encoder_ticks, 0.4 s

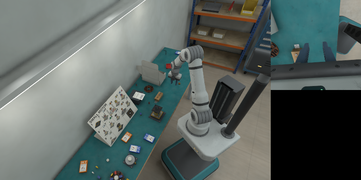R joints 109 31 113 0 36 43, -98 -458 139, 0 0 -100, -46 89 0, 34. Torso joints 545. Base. Camera 652 353 1273, -26 -62 -74, -86 50 -11
3289,2397,3338,2051,2458,2540,34,545,0,0,2048

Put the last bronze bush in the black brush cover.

3370,2505,3171,2042,2518,2465,34,545,0,0,2048
